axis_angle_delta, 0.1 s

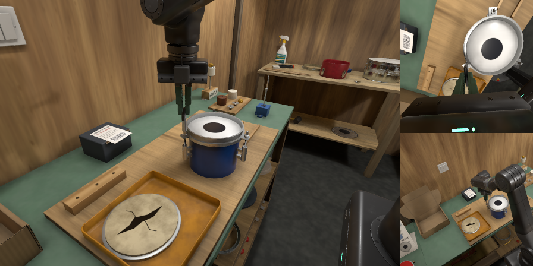R 576 10 1019, 0 0 -100, -84 -54 0, 7. Base. Camera 269 395 1230, 48 -72 -49, -82 -57 2

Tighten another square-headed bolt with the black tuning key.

position: 0.0 -0.1 -0.4; rotation: 0.66 -0.31 0.69 0.2; gripper: 0.1
